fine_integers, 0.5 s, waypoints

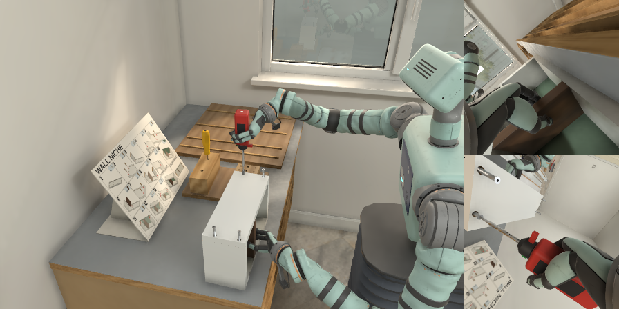R 602 -91 329, 92 15 -36, -17 99 -2, 14, tips 13 19 106, 18 50 100, 4 41 90. L 516 95 78, 99 -3 -17, 3 100 0, 11, tips 12 -28 104, 19 -52 105, 5 -52 105. Base. Camera 331 929 912, 22 -82 -52, -97 -25 -2
60182,-9101,32861,-1788,19336,940,1362,1271,1942,10574,1758,5022,9999,398,4105,9017,51622,9527,7823,258,17401,-192,1120,1190,-2809,10402,1877,-5184,10519,505,-5194,10481,0,0,0

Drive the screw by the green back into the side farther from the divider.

60306,-9324,32242,-1678,19371,784,0,1782,5683,9332,1686,3181,9093,492,2747,7721,51589,9538,7388,178,17490,-83,39,2133,-6902,7606,1621,-2869,9324,386,-3068,9192,67,1,-1
